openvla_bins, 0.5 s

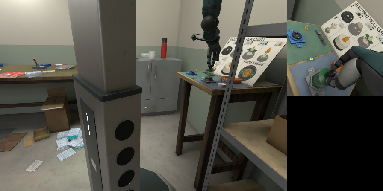R 396 -181 847, -2 93 36, 81 -20 56, 13, tips 15 26 124, 16 64 126, 7 45 69. Base. Camera 1034, 2 -93 -36

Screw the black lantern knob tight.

128 128 128 128 128 128 0 124 138 128 132 118 127 128 128 128 128 128 128
